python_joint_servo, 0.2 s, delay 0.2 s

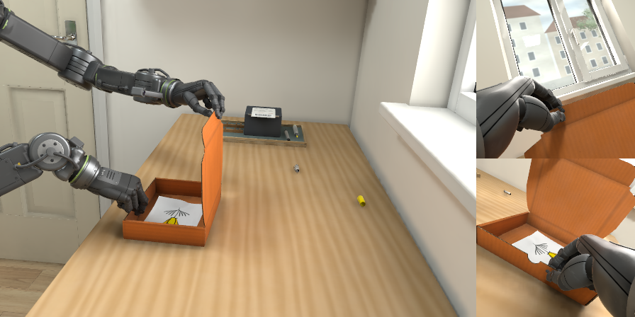R joints 6 12 -31 110 -4 -60 47, 500 -41 31, 22 32 -92, 98 -8 20, 0, tips 13 37 103, 20 45 105, 5 44 104, -9 35 47, -18 35 43. L joints 48 35 -60 92 -20 -14 99, 651 45 208, 54 -63 -56, -68 7 -73, 0, tips 14 -38 103, 20 -47 105, 5 -43 105, -9 -35 47, -18 -35 43. Torso joints 701. Base. Camera 674 -834 443, 3 94 -35, 100 -2 5
right.servo_j([0.108, 0.214, -0.540, 1.928, -0.064, -1.039, 0.816])
right.gripper.move(0.000)
right.move_thumb(0.013, 0.037, 0.103)
right.move_index(0.020, 0.045, 0.105)
right.move_middle(0.005, 0.044, 0.104)
right.move_ring(-0.009, 0.035, 0.047)
right.move_little(-0.018, 0.035, 0.043)
left.servo_j([0.836, 0.615, -1.049, 1.602, -0.351, -0.246, 1.735])
left.gripper.move(0.000)
left.move_thumb(0.014, -0.038, 0.103)
left.move_index(0.020, -0.047, 0.105)
left.move_middle(0.005, -0.043, 0.105)
left.move_ring(-0.009, -0.035, 0.047)
left.move_little(-0.018, -0.035, 0.043)
torso.move(0.701)
base.move(0.000, 0.000, 0.000)

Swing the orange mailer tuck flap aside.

right.servo_j([0.109, 0.214, -0.541, 1.927, -0.063, -1.038, 0.816])
right.move_thumb(0.019, 0.075, 0.075)
right.move_index(0.014, 0.022, 0.092)
right.move_middle(0.003, 0.025, 0.091)
left.servo_j([0.440, 0.275, -0.459, 1.493, -0.805, 0.159, 1.532])
left.move_thumb(0.019, -0.075, 0.075)
left.move_index(0.015, -0.023, 0.092)
left.move_middle(0.003, -0.024, 0.090)
